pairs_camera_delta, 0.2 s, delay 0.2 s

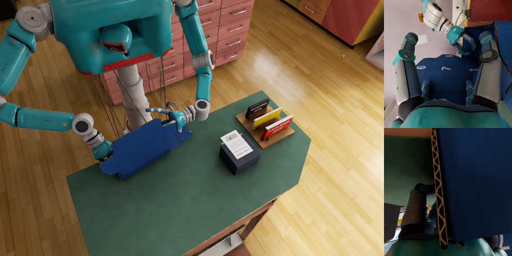R -289 156 983, 46 80 39, 85 -27 -45, 24, tips 0 -22 124, 15 0 121, 0 15 121, -19 0 122. L -147 -1 988, -87 34 -36, -40 -5 91, 126, tips 0 75 122, 72 0 123, 0 -72 123, -72 0 124. Base. Camera 918, 1 -59 -81

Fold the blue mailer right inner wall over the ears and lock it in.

R: position x=-1 y=+4 z=+7 rotation rx=-0.6 ry=+0.1 rz=-2.7 grip=-15 thumb thumb_x=+0 thumb_y=+9 thumb_z=-4 index index_x=-1 index_y=-2 index_z=-1 middle middle_x=+1 middle_y=+0 middle_z=+0 ring ring_x=+5 ring_y=-2 ring_z=-2 | L: position x=+1 y=+8 z=+10 rotation rx=+1.2 ry=+0.1 rz=-0.2 grip=-1 thumb thumb_x=+0 thumb_y=-4 thumb_z=+1 index index_x=+0 index_y=+0 index_z=+0 middle middle_x=+0 middle_y=+0 middle_z=+0 ring ring_x=-15 ring_y=+0 ring_z=-8 | base forward=+0 left=+0 turn_left=+0.0
